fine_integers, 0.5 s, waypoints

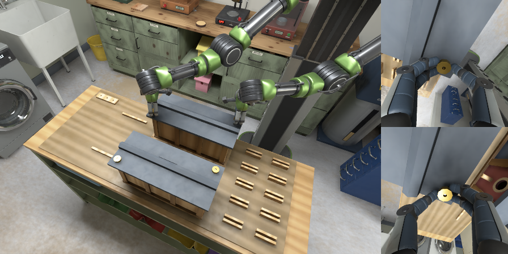R 564 -636 217, -1 -1 -100, 87 50 -1, 21, tips 0 -20 146, 12 18 146, -12 18 146. L 443 -274 218, 0 1 -100, -94 -34 -1, 20, tips 0 20 145, 12 -18 146, -12 -17 146. Base. Camera 1113 -236 936, -58 -23 -78, -41 91 4
56376,-63591,21652,-15672,-27179,161,2080,0,-1992,14559,1152,1821,14598,-1152,1774,14586,44295,-27444,21783,-25609,17992,38,2033,0,1991,14472,1152,-1809,14600,-1151,-1693,14564,0,0,0

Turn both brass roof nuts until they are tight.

56376,-63591,21452,-5232,-30966,-17,2571,0,-2165,14542,1152,2008,14588,-1151,2091,14582,44295,-27444,21583,-30342,7945,-53,2625,0,2217,14467,1151,-2059,14600,-1152,-2005,14570,30,-81,-11
